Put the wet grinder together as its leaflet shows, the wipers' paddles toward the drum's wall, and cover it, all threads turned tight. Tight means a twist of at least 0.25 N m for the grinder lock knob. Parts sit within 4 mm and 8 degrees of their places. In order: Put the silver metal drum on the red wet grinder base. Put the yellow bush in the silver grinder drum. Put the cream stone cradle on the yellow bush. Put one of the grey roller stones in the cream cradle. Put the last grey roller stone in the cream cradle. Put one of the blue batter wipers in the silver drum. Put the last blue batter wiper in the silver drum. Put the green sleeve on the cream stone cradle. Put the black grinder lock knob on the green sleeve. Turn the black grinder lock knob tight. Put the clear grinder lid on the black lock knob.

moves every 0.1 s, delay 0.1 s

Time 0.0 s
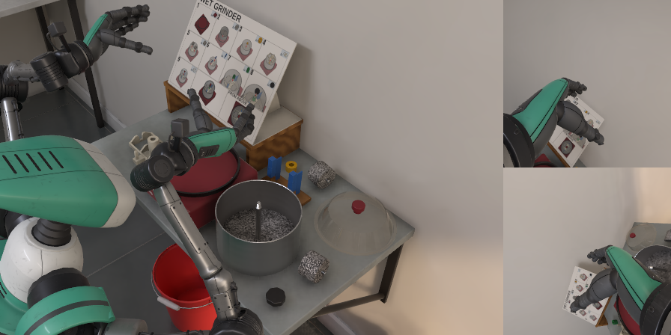C542 R481648462503482598593536504096t515488623i521606624m504606625r487607622l472604602e489713373 L438636513597512520515533407096t515512623i521394624m504394625r487393622l472396602e342681530

hold
L499500501
L498501503500499501500
L496504508501498504500
R499499500 L493507513501497506500e491505500
L490511519501496509500e486508500
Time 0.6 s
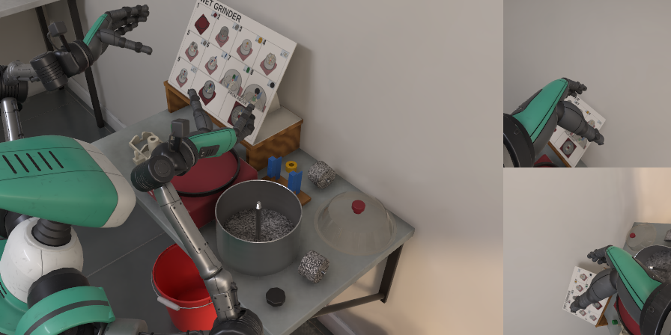C542 R481648462503482598593536504096t515488623i521606624m504606625r487607622l472604602e489713373 L438637514597514522516534407096t515512623i521394624m504394625r487393622l472396602e341682530

L488515523501496511500e484511500
L486519527500496514500e484515503
L484524529500497516500e483518503
L483528530499499518500e482521503
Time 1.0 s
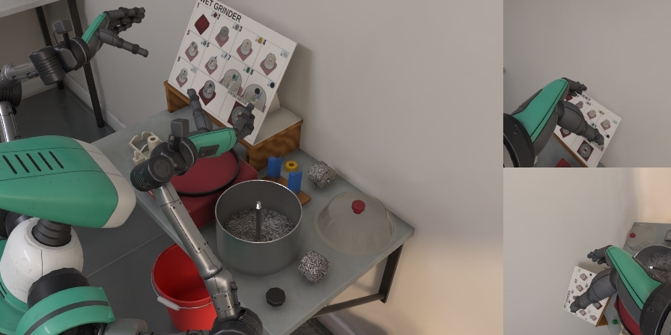C542 R481648462503482598593536504096t515488623i521606624m504606625r487607622l472604602e489713373 L433643524592528527515537409096t515512623i521394624m504394625r487393622l472396602e335687531

L483534529499501520500e483525504
L484538527498504521500e486528505
L487543522498508522500e489531506
L492546516498512522500e494533508
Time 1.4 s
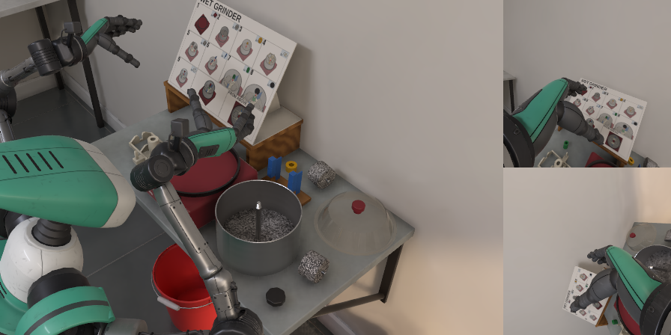C542 R481648462503482598593536504096t515488623i521606624m504606625r487607622l472604602e489713373 L426657536582552525504539408096t515512623i521394624m504394625r487393622l472396602e329697533

L497547508499517522500e500533509
L502547499500522522500e505533510
L508546489502527521500
Re500500501 L513543479504532520500e517528511
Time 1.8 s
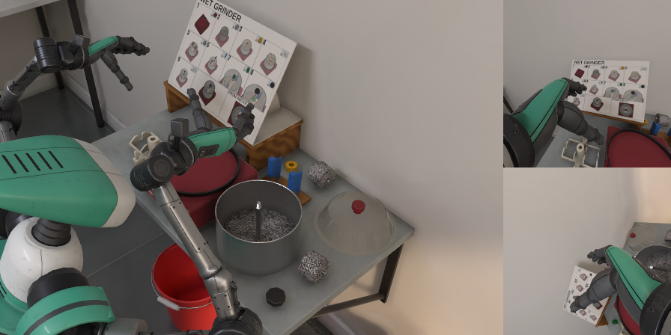C542 R481648462503482598593536504096t515488623i521606624m504606625r487607622l472604602e489713373 L423680539563577505466533412096t515512623i521394624m504394625r487393622l472396602e329715538

L516539471507535518500e521523511
L517532463510538515500e527519511
L518529457512540514500e532517512
L517524453514541511500e536513511
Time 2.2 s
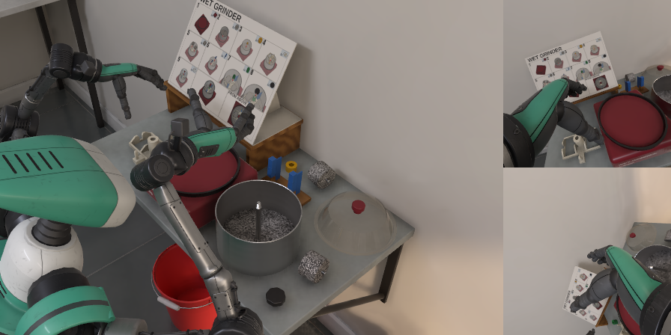C542 R481648462503482598593536504096t515488623i521606624m504606625r487607622l472604602e489713373 L428694528543589489426528438096t515512623i521394624m504394625r487393622l472396602e336722541

L515520450515541509500e537506509
L512517450516541508500e537500507
L508514451516539506500e534496505
L505512455516537505500e532492503
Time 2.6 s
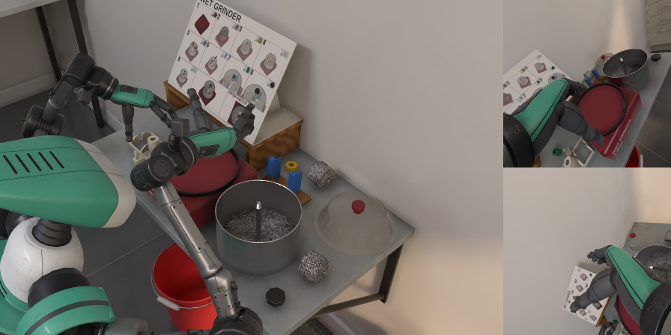C542 R481648462503482598593536504096t515488623i521606624m504606625r487607622l472604602e489713373 L434705506521597492402521503096t515512623i521394624m504394625r487393622l472396602e355724545

L502511459515534504500e528491502
L501510464514530503500e525488500
L499509469513526502500e521488499
L498508475511522502500e516489499
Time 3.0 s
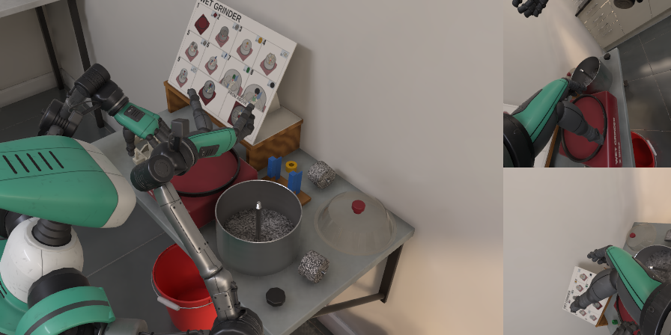C542 R481648462503482598593536504096t515488623i521606624m504606625r487607622l472604602e489713373 L435709490515599505414510550096t515512623i521394624m504394625r487393622l472396602e366719546

L498507480509518502500e514491499
L498505485506513501500e510492498
L499503491504509501500e506495499
L499501496502504500500e503497499
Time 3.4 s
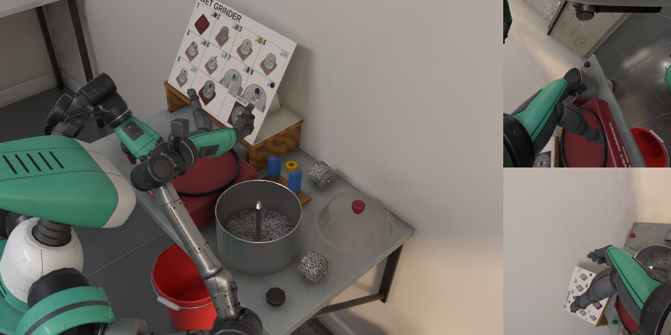C542 R481648462503482598593536504096t515488623i521606624m504606625r487607622l472604602e489713373 L434712483514598513427501568096t515512623i521394624m504394625r487393622l472396602e370717545

L499500498
L500500499500500500500
L500499500
hold
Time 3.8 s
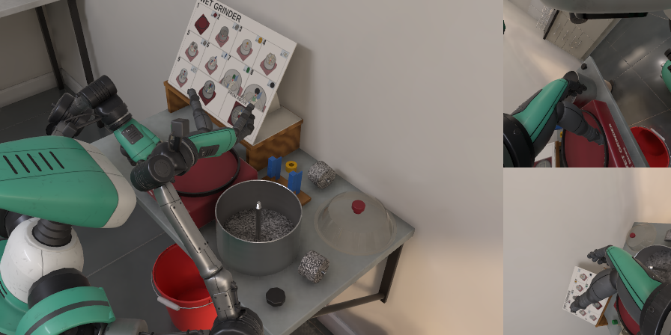C542 R481648462503482598593536504096t515488623i521606624m504606625r487607622l472604602e489713374 L434712482515598515430500571096t515512623i521394624m504394625r487393622l472396602e371716545

hold
R500501500
R501503500500499502500
R502505500500497504500
R502508500500496505500e500505494
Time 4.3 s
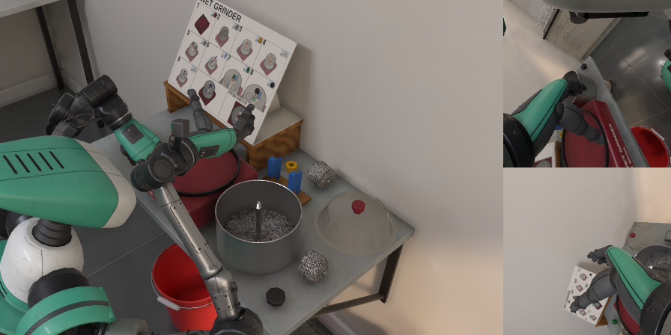C542 R481649462502482598593537505096t515488623i521606624m504606625r487607622l472604602e489714373 L434712482515598515430500571096t515512623i521394624m504394625r487393622l472396602e371716545

R503511501499495506500e500506492
R502513501499494508500e500508492
R503515500500494510500e500511492
R502517500500493512500e500513491
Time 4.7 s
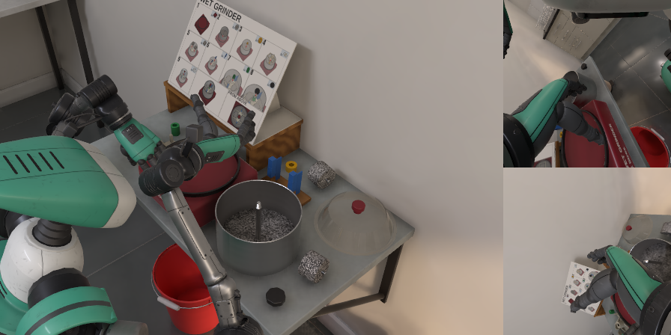C542 R482653462497483599589545510096t515488623i521606624m504606625r487607622l472604602e489716371 L434712482515598515430500571096t515512623i521394624m504394625r487393622l472396602e371716545

R503519499500492514500e499515490
R502519498500490515500e499516488
R501521497500490516500e498517486
R501522496500489519500e498519485
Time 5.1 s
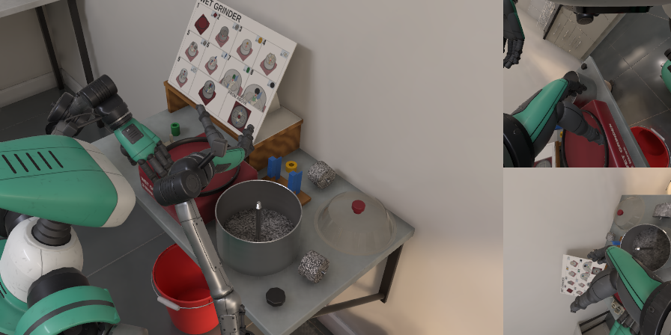C542 R483660462490481598577561520096t515488623i521606624m504606625r487607622l472604602e489722367 L434712482515598515429500571096t515512623i521394624m504394625r487393622l472396602e371716545

R499520495501489521500e496517484
R498521493502489522500e495519482
R496520491503489524500e493519480
R496519489503488526500e492520480
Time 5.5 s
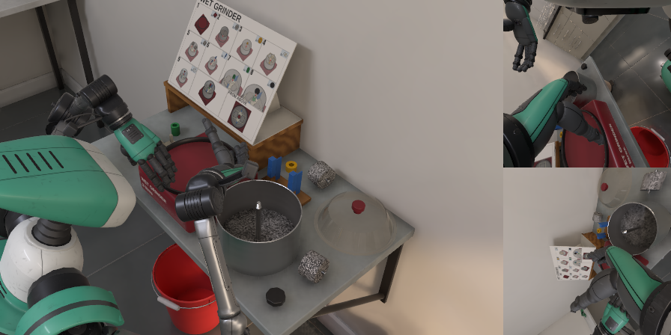C542 R482669460481475595553579531096t515488623i521606624m504606625r487607622l472604602e487729360 L434712482515598515430500571096t515512623i521394624m504394625r487393622l472396602e371716545

R496516488503488528500e491518479
R496514486503489529500e489517477
R497511484504489531500e487516476
R497508482505490533500e486515475
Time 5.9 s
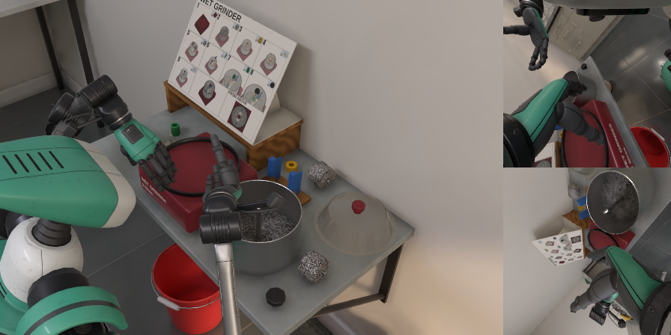C542 R481676455479462590513590541096t515488623i521606624m504606625r487607622l472604602e483737351 L434712482515598515430500571096t515512623i521394624m504394625r487393622l472396602e371716545

R499506481505490535500e485513474
R501503480505491536500e484511474
R504499479505491538500e482507474
R506498479505492539500e481505474
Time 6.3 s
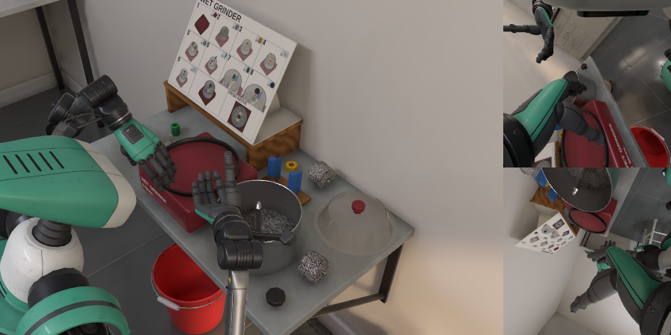C542 R481678446492447584458578546096t515488623i521606624m504606625r487607622l472604602e475743338 L434712482515598515430500571096t515512623i521394624m504394625r487393622l472396602e371716545

R510496480505493541500e481502475
R514495481505494542500e481499475
R519492481505495543500e482495476
R523489481505496544500e483491478
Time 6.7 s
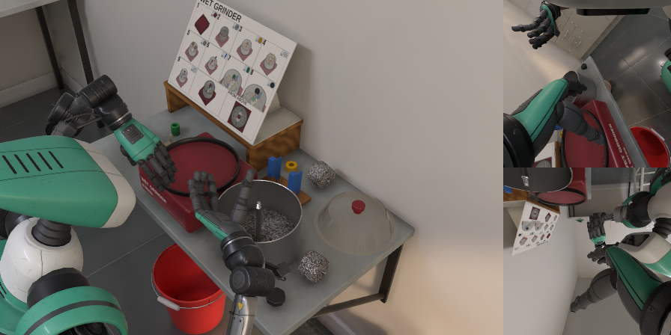C542 R487676438518443580418537544096t515488623i521606624m504606625r487607622l472604602e467742327 L434712482515598515430500571096t515512623i521394624m504394625r487393622l472396602e371716545

R527485482506498545500e484487480
R531480481506499545500e486482482
R533475480507500545500e488479484
R533469479509501546500e489476486
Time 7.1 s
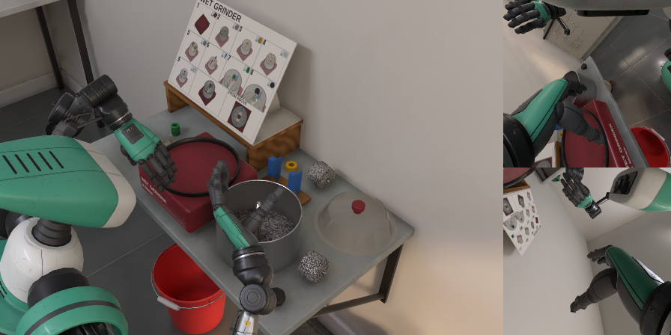C542 R499670430548458578412478542096t515488623i521606624m504606625r487607622l472604602e461735320 L434712482515598515430500571096t515512623i521394624m504394625r487393622l472396602e371716545

R532464479510501546500e492474490
R528462479511500546500e492471491
R522461479512499546500
R514464483511498546500
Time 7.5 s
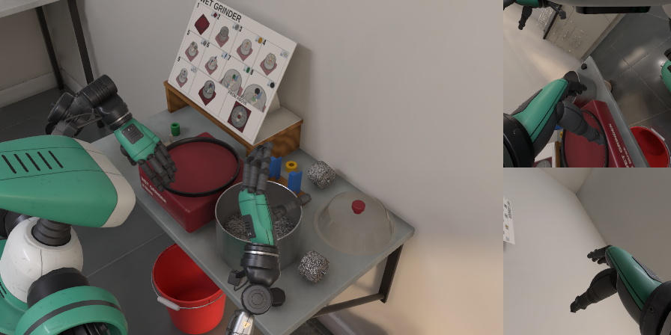C542 R513656421566487574446423535096t515488623i521606624m504606625r487607622l472604602e458722315 L434712482515598515430500571096t515512623i521394624m504394625r487393622l472396602e371716545

R505465486511496545500
R496470491511495545500e492470498
R487476496509493545500e492473499
R479485503507492544500e492473501
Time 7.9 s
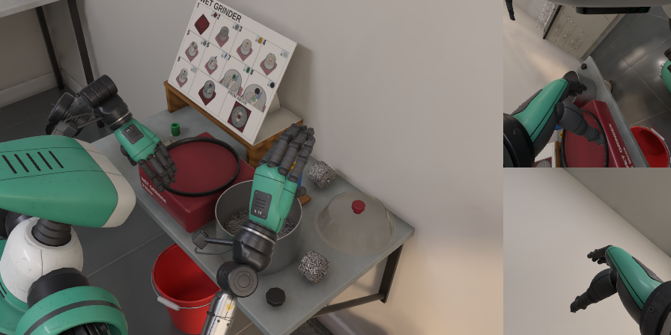C542 R515646417562514577495402521096t515488623i521606624m504606625r487607622l472604602e455712314 L434712482515598515430500571096t515512623i521394624m504394625r487393622l472396602e371716545

R470491508504491543500e491472502
R464501513499491542500e492472504
R460516517491491539500e494475505
R460536517481490534500e499482506
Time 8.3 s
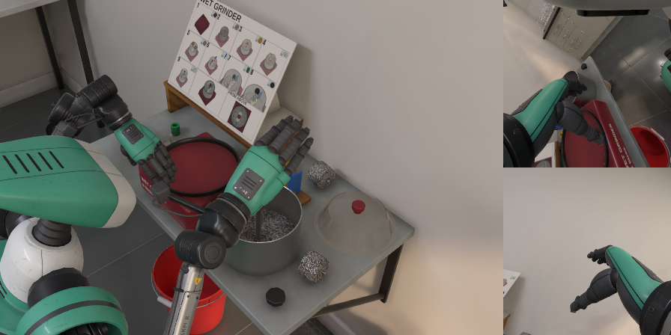C542 R501645422530544585557421521096t515488623i521606624m504606625r487607622l472604602e451699316 L434712482515598515430500571096t515512623i521394624m504394625r487393622l472396602e371716545

R467558510470487523500e506494506
R480569499465483509500e512507505
R494568489467480497500e513516502
R503562482472478491500e511521500
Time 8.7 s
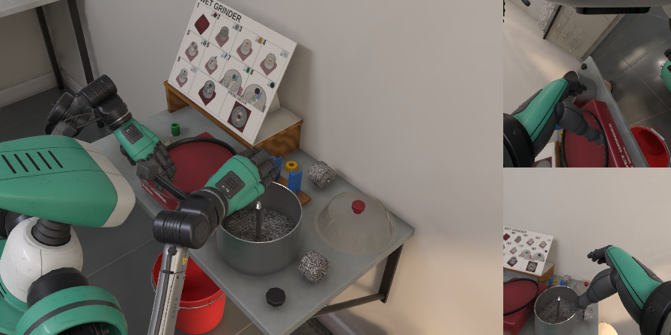C542 R488666424503575566569451553096t515488623i521606624m504606625r487607622l472604602e453698317 L434712482515598515430500571096t515512623i521394624m504394625r487393622l472396602e371716545

R506556480477478489500e508522498
R507553479480478488500e505521498
R506548478482478488500e502520496
R504546478484478489500e501521496
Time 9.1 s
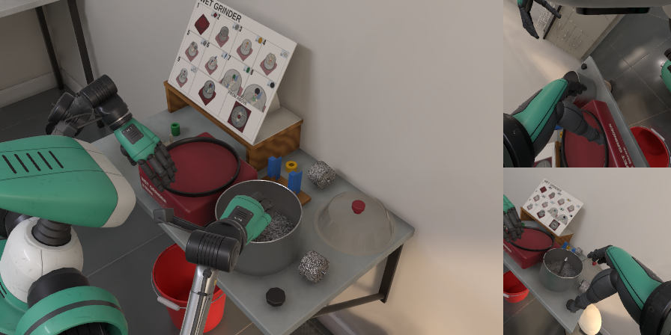C542 R490690416499593537542467584096t515488623i521606624m504606625r487607622l472604602e457707317 L434712482515598515430500571096t515512623i521394624m504394625r487393622l472396602e371716545

R503542478487477490500
R501540478489477491500
R500537478490477492500
R498534478491478492500
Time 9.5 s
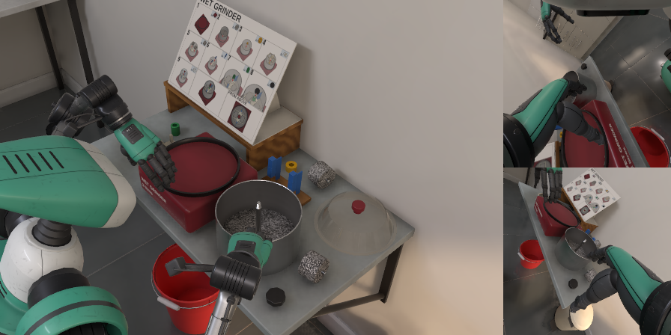C542 R491709406504598519509481598096t515488623i521606624m504606625r487607622l472604602e456716315 L434712482515598515430500571096t515512623i521394624m504394625r487393622l472396602e371716545

R497531479493479493500
R497528480495479494500e492512495 Le500500501
R497526481496480495500e491508495
R496524481496481495500e492507495
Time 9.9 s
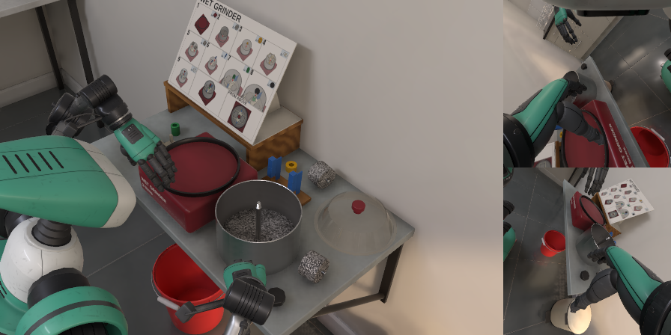C542 R491722397510599511478491597096t515488623i521606624m504606625r487607622l472604602e454723313 L434712482515598515430500571096t515512623i521394624m504394625r487393622l472396602e371716545

R495521483497482495500e492508495
R495520485498483497500
R495517486499485497500
R495514487499486498500
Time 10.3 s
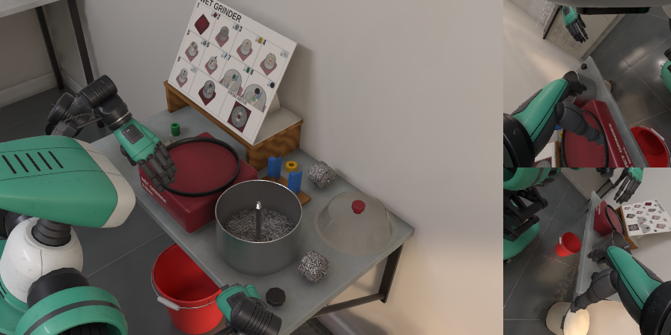C542 R489731390514599510453497588096t515488623i521606624m504606625r487607622l472604602e451726311 L434712482515598515430500571096t515512623i521394624m504394625r487393622l472396602e371716545

R495512488500488498500
R495511490500489498500e494502497
R496509491500491498500e492501496
R497507493500492499500
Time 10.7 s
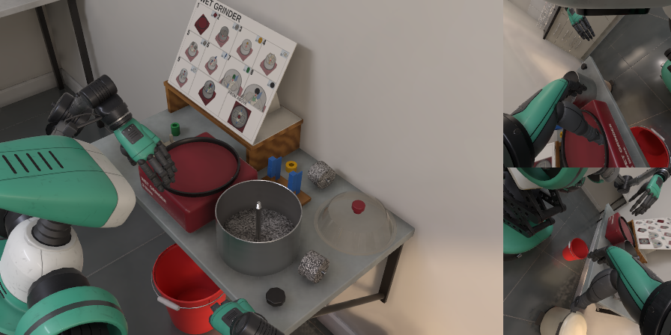C542 R487737385515598513436500577096t515488623i521606624m504606625r487607622l472604602e447729310 L434712482515598515430500571096t515512623i521394624m504394625r487393622l472396602e371716545

R497505494500494499500
R497505495500495500500
R498503497500497500500
hold
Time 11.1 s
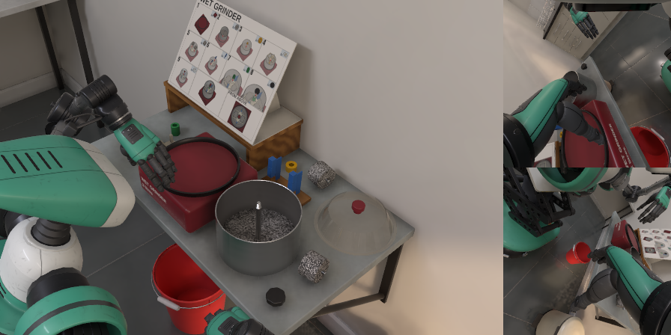C542 R486739382515598514431500572096t515488623i521606624m504606625r487607622l472604602e446730309 L434712482515598515430500571096t515512623i521394624m504394625r487393622l472396602e371716545

hold
hold
R500497499 L499496499
R499490499500500499500e500494500 L498490499500500499500e505498498
R498481499e500487500 L497481499e505492495
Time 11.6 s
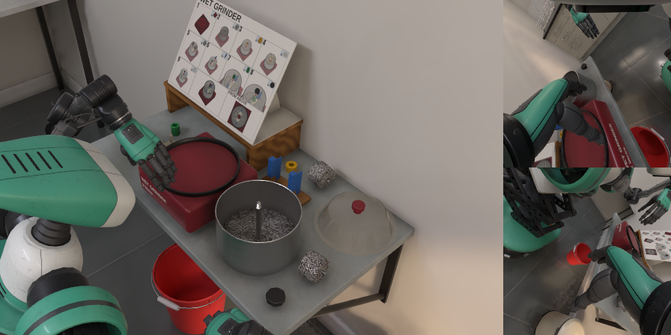C542 R486739382515598514430500571096t515488623i521606624m504606625r487607622l472604602e446729309 L434711482515598515430500571096t515512623i521394624m504394625r487393622l472396602e372715545

R498474499501499499500e499479500 L497474499500500499500e502484493
R498470499e499473500 L498470498e501478492
R499472500e499471499 L499471499e499477493
R500475501e498472499 L500475500501500500500e497478493
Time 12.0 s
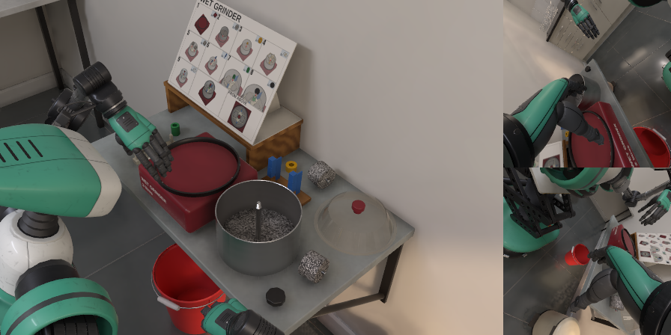C542 R485728382516598516429500571096t515488623i521606624m504606625r487607622l472604602e446719309 L433700481516598515430501571096t515512623i521394624m504394625r487393622l472396602e372707542

R500479501e496472498 L501479501e494479494
R500477500e495470497 L501477500e493478494
R500476499e496468497 L500476500e493478494
R500477500e496469498 L500478500e493479494
